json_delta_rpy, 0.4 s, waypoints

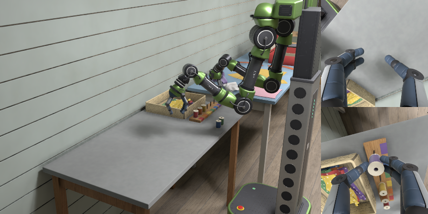R 503 -174 117, 0 0 -100, -99 11 0, 24, tips 0 -20 145, 12 20 146, -12 22 146. L 447 465 183, 0 1 -100, 67 74 1, 45, tips 0 32 145, 12 -31 147, -12 -30 147. Base. Camera -466 2096 897, 50 -80 -35, -85 -53 -1

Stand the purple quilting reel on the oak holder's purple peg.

{"right": {"position": {"x": 1.3, "y": -4.3, "z": -0.2}, "rotation": {"roll": -0.3, "pitch": -0.1, "yaw": 0.0}, "grip": 0.07, "thumb": {"thumb_x": 0.0, "thumb_y": 10.4, "thumb_z": -3.4}, "index": {"index_x": 0.0, "index_y": -8.6, "index_z": -2.7}, "middle": {"middle_x": 0.0, "middle_y": -8.5, "middle_z": -1.8}}, "left": {"position": {"x": 0.5, "y": 0.1, "z": 0.1}, "thumb": {"thumb_x": 0.0, "thumb_y": 0.7, "thumb_z": -0.5}, "index": {"index_x": 0.0, "index_y": -0.4, "index_z": -0.5}, "middle": {"middle_x": 0.0, "middle_y": 0.1, "middle_z": 0.1}}}
